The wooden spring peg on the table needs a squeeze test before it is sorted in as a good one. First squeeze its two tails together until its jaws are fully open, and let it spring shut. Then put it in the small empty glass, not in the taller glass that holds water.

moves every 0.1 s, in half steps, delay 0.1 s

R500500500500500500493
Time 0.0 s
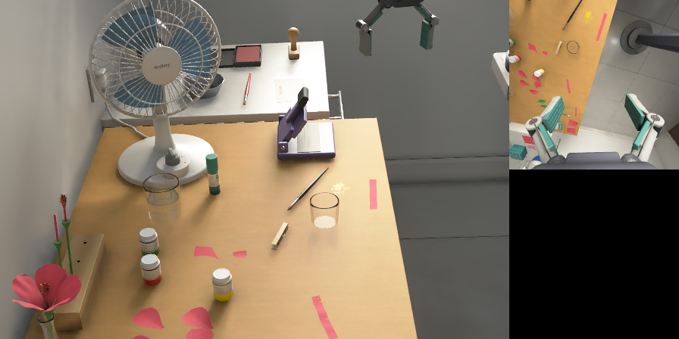C531 R548641577495600492596507526096e613556612

R490510498500496498500
R474524498499488494500
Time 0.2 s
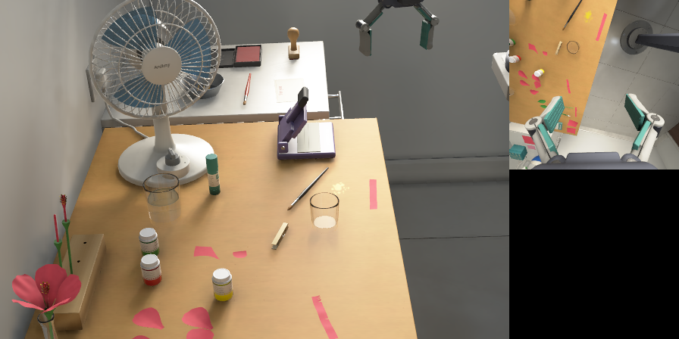C531 R547642577496600492596506527096e612556611

R458544495500478488500
R444564495498472486500
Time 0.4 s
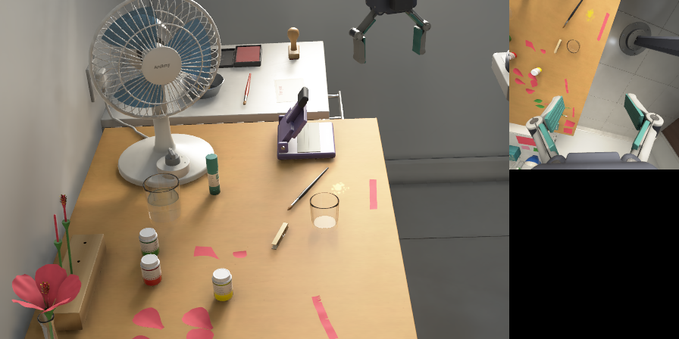C531 R542646577501600492594502534090e604558608

R436576496498470488500
R436580494498472489500
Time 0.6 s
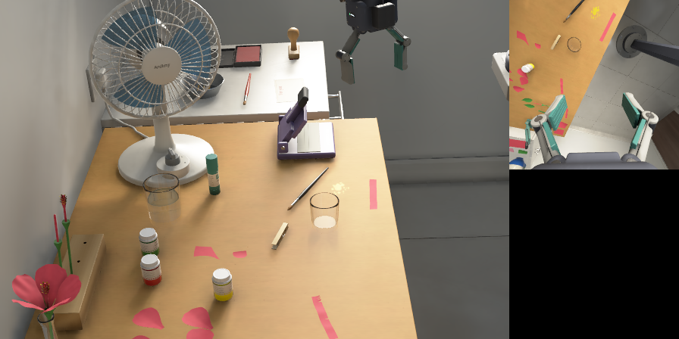C531 R535654576508599491589497545089e593562604

R438584494497472491500
R442584495497472493500
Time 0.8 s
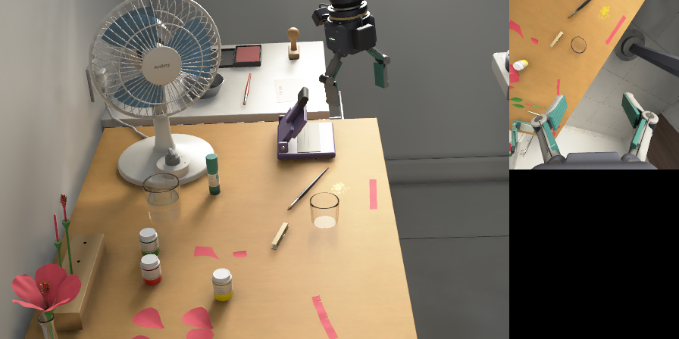C531 R529664575513599492584494554089e582568601

R442584495495474495500
R442586493494474497500
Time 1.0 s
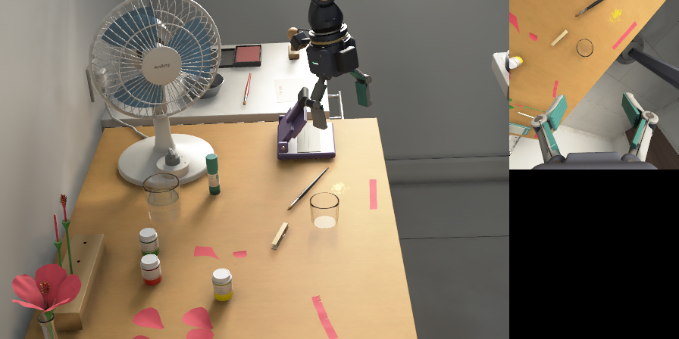C531 R522673575516598492578492563089e572575599

R442586495496474499500
R444586495496474499500
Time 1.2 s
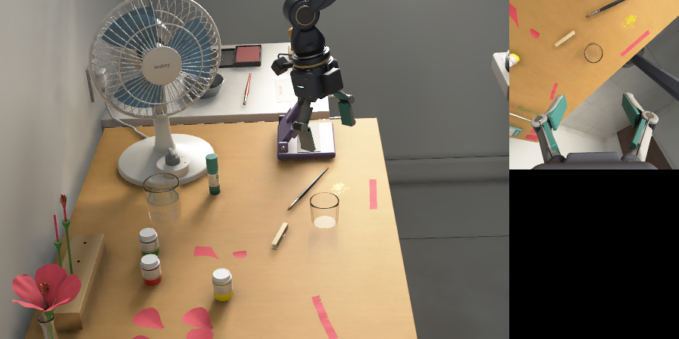C531 R516682574518598492571492570089e564584598

R446588495494474499500
R446588495494474501500
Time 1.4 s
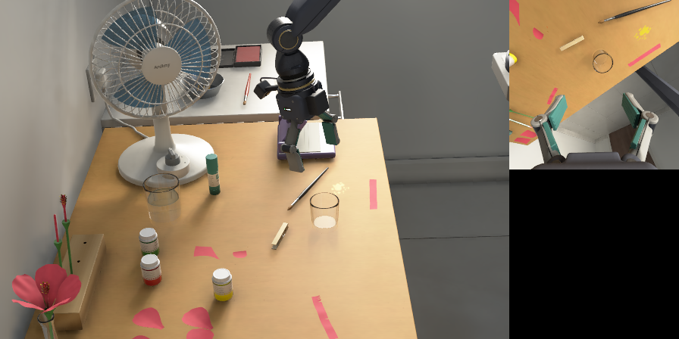C531 R510692574521598492563493577089e556593597

R444588495493474503500
R444588493493470503500
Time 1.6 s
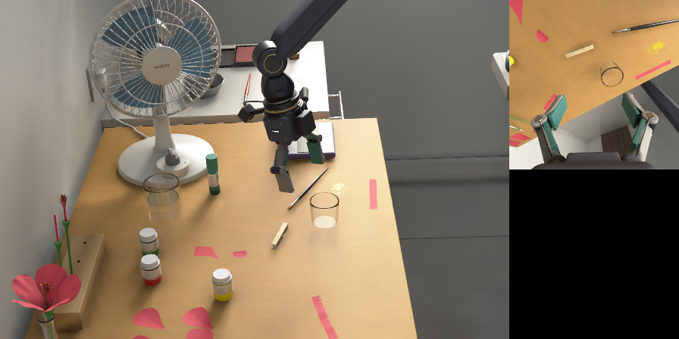C531 R504702573521597492555495583089e551604597

R450578496495472503500
R460564496495476503500
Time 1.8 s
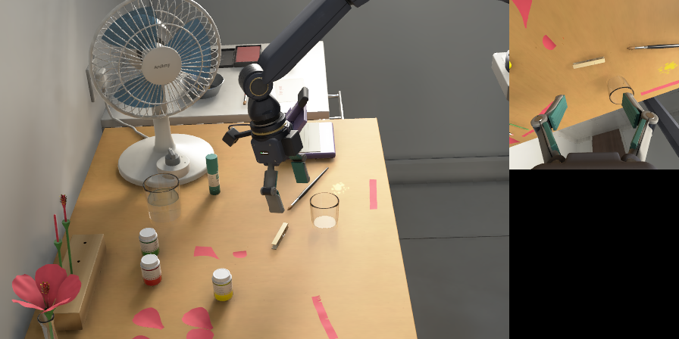C531 R499711573522597492546497589089e547616597

R470546495495482503500
R478532496495486503500
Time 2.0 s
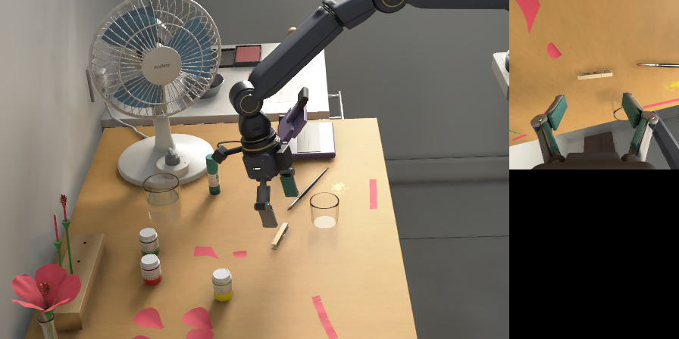C531 R496715572522597492540498592089e546621597

R486518500
R494508499500496502500
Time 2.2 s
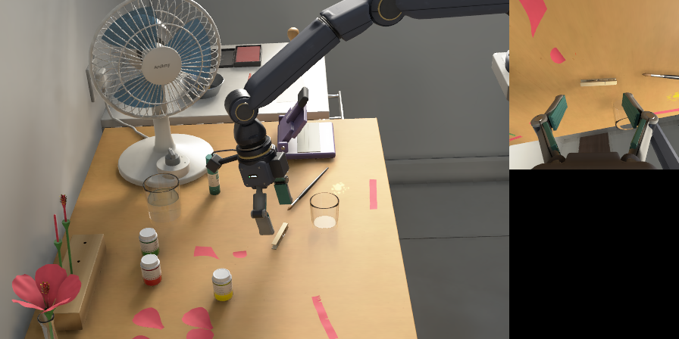C531 R494718572522597492536500593089e544628597

hold
hold
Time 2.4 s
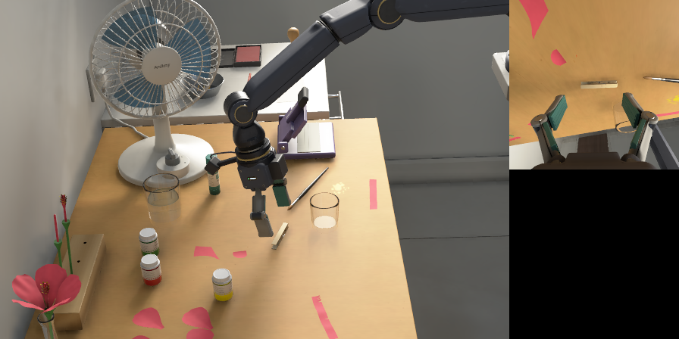C531 R494719572522597492535500594089e544628596

R500502502
R501514506
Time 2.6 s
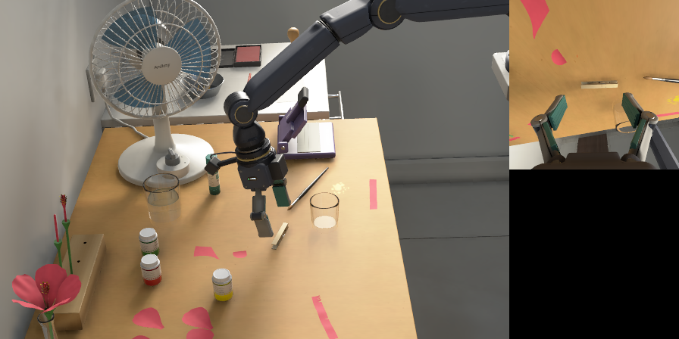C531 R494719572521597492535500594089e544628597

R500528510
R502536511
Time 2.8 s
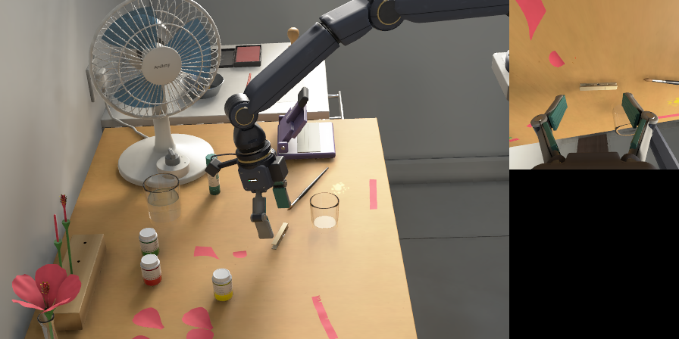C531 R494722573521597492535500594089e544630597

R503538509
R501528504
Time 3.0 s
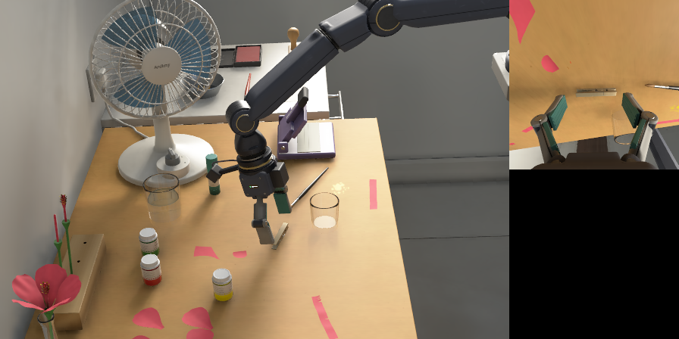C531 R494726574521597492535500594089e544633597

R500516502
R498506500
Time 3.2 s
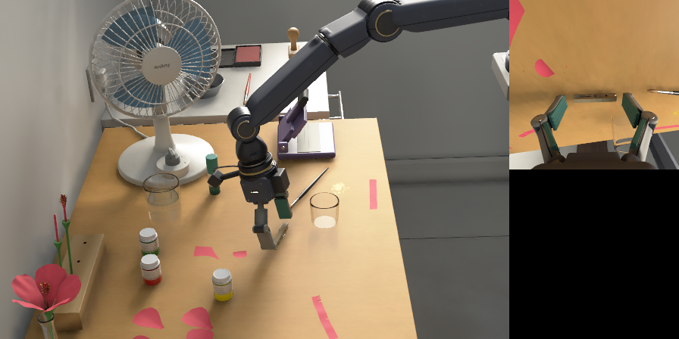C531 R494728574521597492535500594089e544634597

R500502500
hold
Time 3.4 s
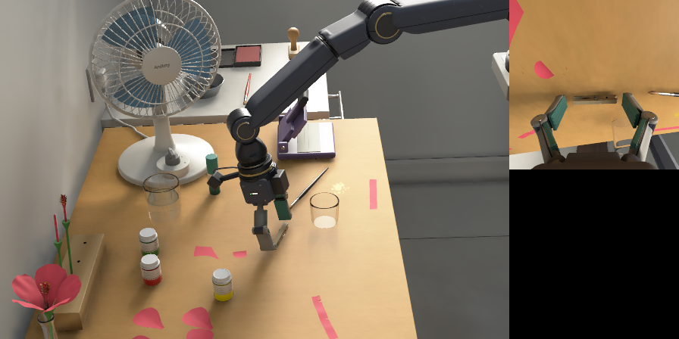C531 R494728574521597492535500594089e544635597

R500500500500498500477
hold
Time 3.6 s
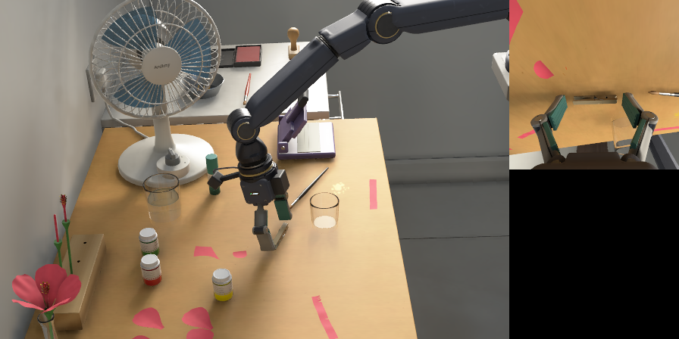C531 R494728574521597492535500594089e544635597

R500500500500500500500
hold
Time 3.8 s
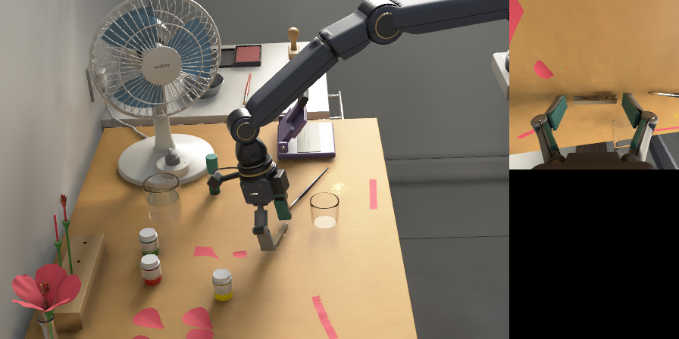C531 R494728574521597492534500594089e544635597

R500500500
hold
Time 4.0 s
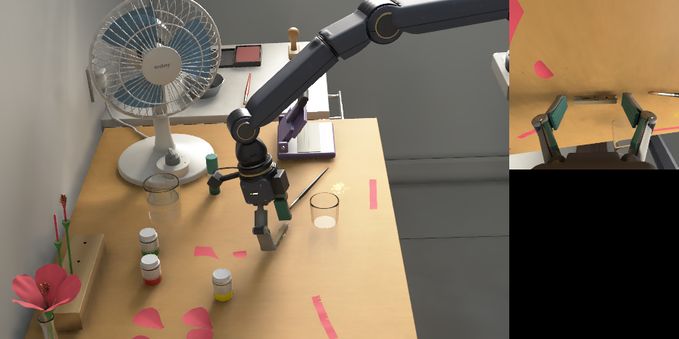C531 R494728574521597492534500594082e544635597

hold
hold
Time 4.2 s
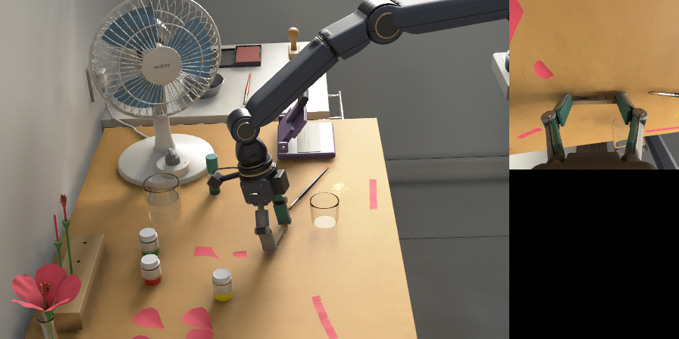C531 R494728574521597492534500594071e544635597

hold
hold
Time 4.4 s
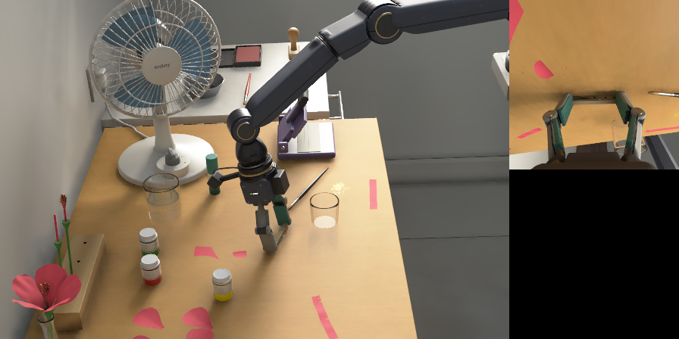C531 R494728574521597492534500594071e544635597

R500500500500502502492
R500494500503506509500
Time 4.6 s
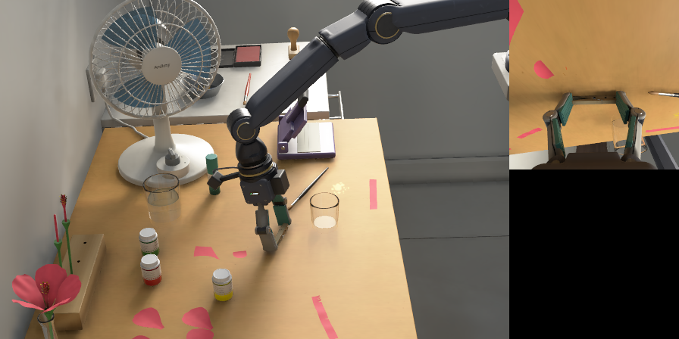C531 R494728574521598492535500594071e544634597

R497488504507510517500
R491484507512514524500
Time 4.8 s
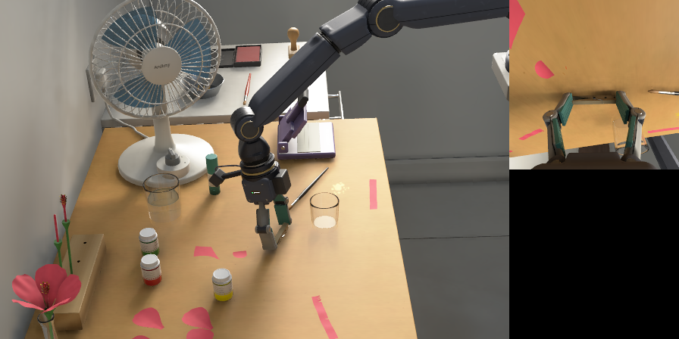C531 R494727575514599494538500592071e544628596

R487482508514518529500
R482484513515518531500
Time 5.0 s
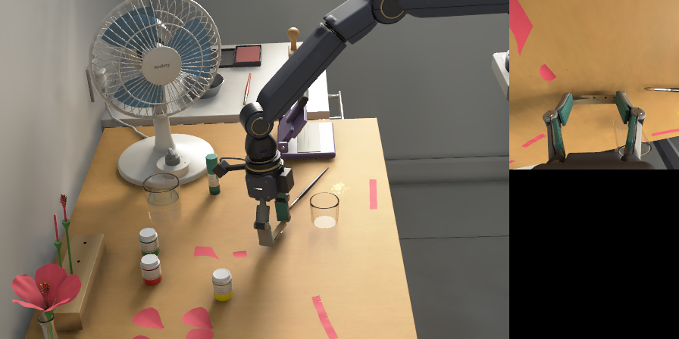C531 R493726575506600497543500590071e545625595

R477488517516518529500
R473492516518518527500
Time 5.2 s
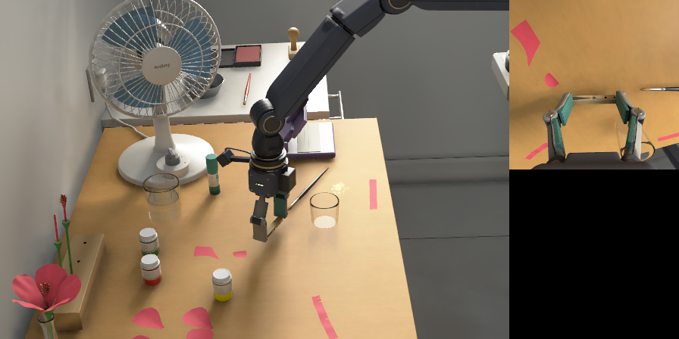C531 R490724578492600504551500586071e548618590

R471494518520518528500
R471496518520518528500
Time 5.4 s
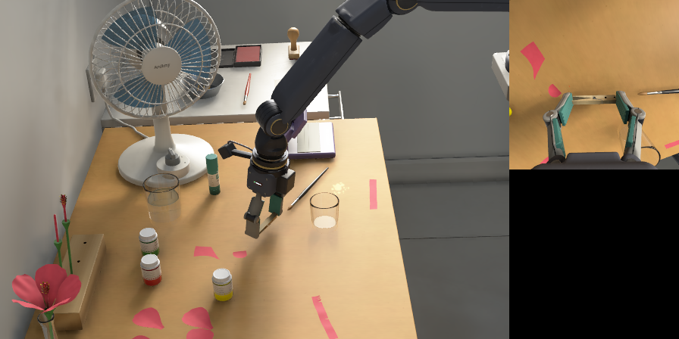C531 R488723579485598510555500583071e549617587

R473500518520518528500
R473504518522518528500
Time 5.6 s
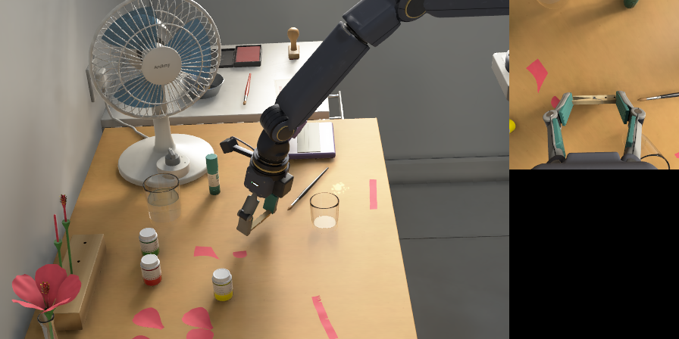C531 R484723581474594521562500578071e553619578

R475508516522518526500
R478510513522518524500
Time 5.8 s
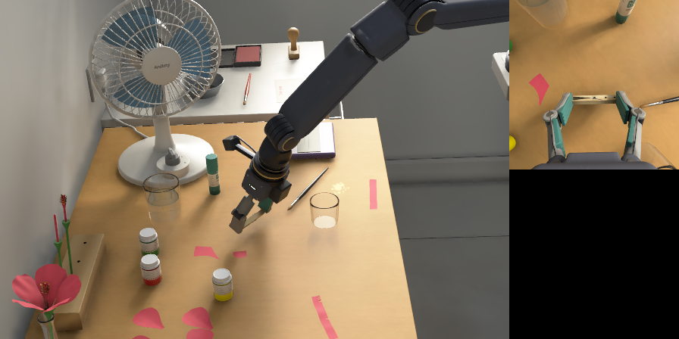C531 R481724583467589530568500574071e556624572

R482512509524516524500
R489514506523514522500
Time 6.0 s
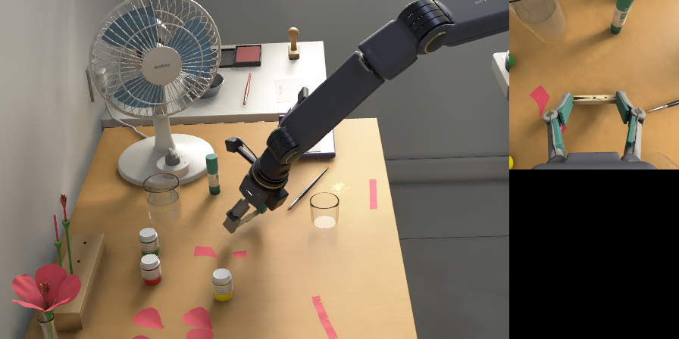C531 R479725584462583540572500569071e559631567

R493514503519512517500
R498510500513508510500
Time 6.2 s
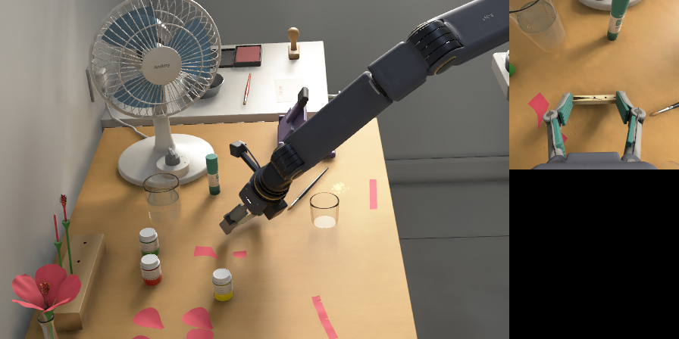C531 R478727585458577548576500565071e561638563

R500504500505504505516
R500502500502502502500
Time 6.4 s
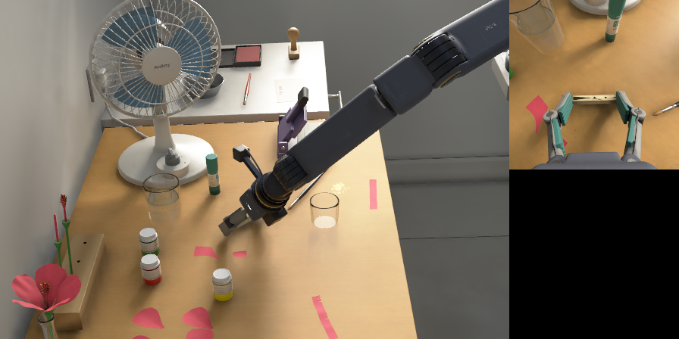C531 R478727585457575551577500564071e562640562

R500502500502502500500
hold
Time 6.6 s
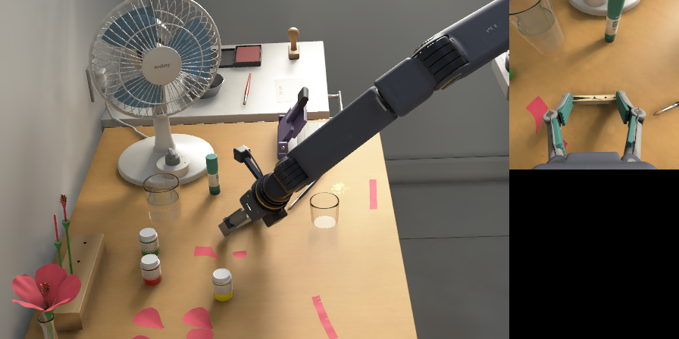C531 R478727585457575551577500564071e562641562

hold
hold
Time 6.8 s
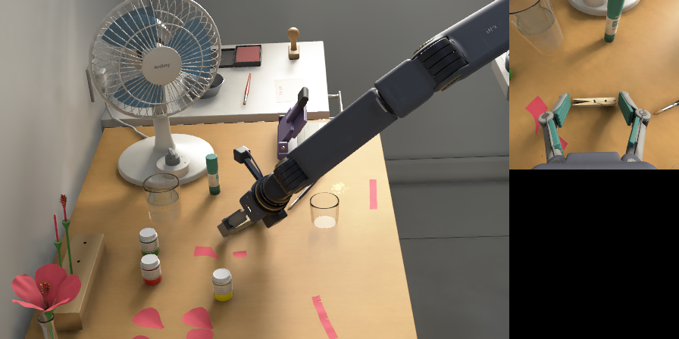C531 R478727585458574552577500563086e562641562

hold
hold
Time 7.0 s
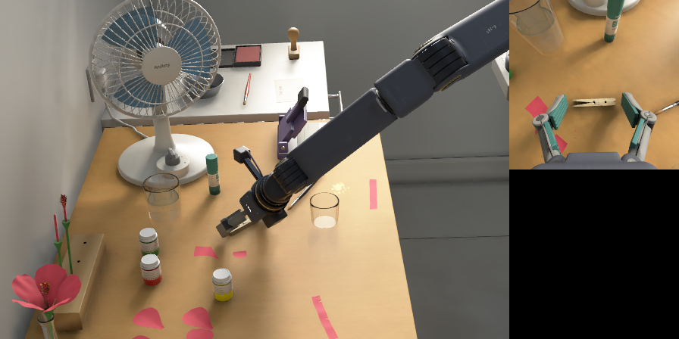C531 R478727585458574552577500563087e562641562

hold
R500494500489506506500
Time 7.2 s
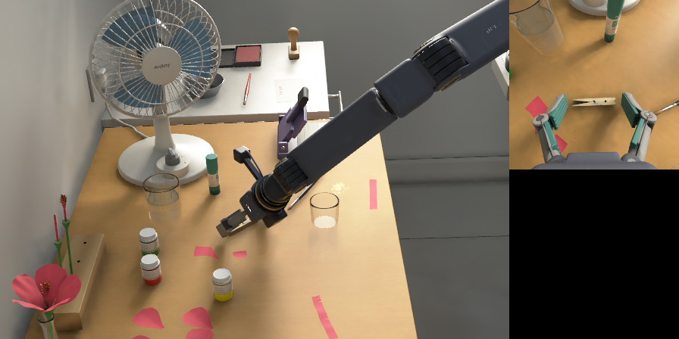C531 R478727585458574552577500564087e562641562

R500486500476514512500
R498480500463522516500
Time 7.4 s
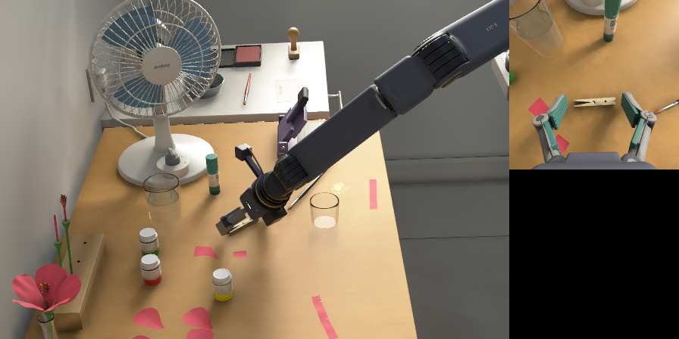C531 R478726585457577547580509559087e562637562

R496478499454528519500
R497480495448532520500
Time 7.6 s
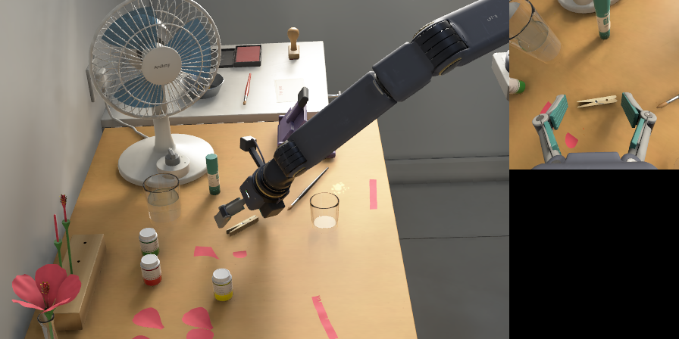C531 R478723585455581538585524548087e561631564

R495482493446532518460
R493486493447532514460
